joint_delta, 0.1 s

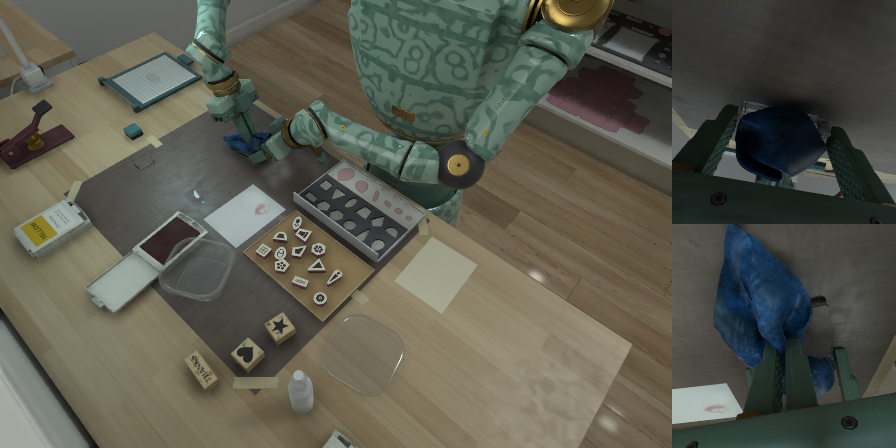R joints 22 70 -32 121 104 -84 -29, 367 -286 38, 0 37 -93, -100 0 0, 5. L joints 54 -4 -82 83 64 -57 6, 362 -244 22, 1 -72 -70, 100 1 0, 75. Torso joints 271. Base. Camera 920 318 753, -51 -33 -80, -56 83 2

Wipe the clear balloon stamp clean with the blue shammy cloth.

R536466486477500468513495 L500501500503505504493485 B500500500
